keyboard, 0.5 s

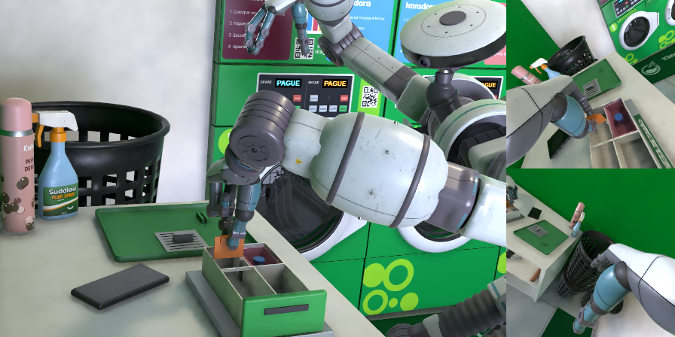R 83 217 1806, 1 100 0, -92 1 -40, 119, tips 21 -14 152, 30 130 154, 6 130 155. L -7 446 1106, -2 100 6, 46 6 -88, 0, tips 21 -44 153, 24 -71 155, 9 -56 78. Camera 550, 2 28 96, 100 -7 0

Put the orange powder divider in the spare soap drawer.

L> f7
